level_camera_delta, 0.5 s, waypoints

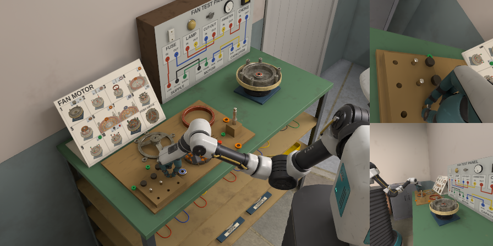R -98 1052 888, -5 100 0, -100 -5 -6, 0, tips 14 35 124, 16 54 126, 6 44 69, -10 40 61, -21 39 55. Base. Camera 1098, -3 67 74, 100 4 0

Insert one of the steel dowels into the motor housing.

R500487500t503514495i502485495m500500495r500501496l500501496
